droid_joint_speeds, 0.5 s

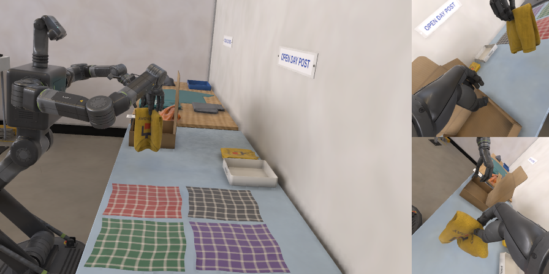R joints 88 24 -60 80 104 -83 -35, 500 -20 282, 0 7 -100, -1 100 7, 1, tips 17 37 125, 23 54 126, 9 52 127, -12 47 122, -28 49 109. L joints 74 88 -61 128 84 -47 15, 423 286 242, 22 -13 -97, -84 47 -26, 30, tips 15 -24 124, 21 -69 125, 4 -69 125, -13 -70 122, -27 -72 110. Torso joints 279. Base. Camera 564 -1726 674, 11 95 -28, 99 -9 10

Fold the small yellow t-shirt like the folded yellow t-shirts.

[-0.17, 0.11, -0.03, 0.15, -0.08, 0.08, -0.04, 1.00, 0.000, 0.000, 0.000, 0.000, 0.000, 0.000, 0.000, 0.000, 0.000, 0.000, 0.000, 0.000, 0.000, 0.000, 0.000, 0.00, 0.00, 0.00, 0.00, 0.00, 0.00, -0.01, 0.69, 0.000, 0.000, 0.000, 0.000, 0.000, 0.000, 0.000, 0.000, 0.000, 0.000, 0.000, 0.000, 0.000, 0.000, 0.000, 0.000, 0.000, 0.000, 0.000]
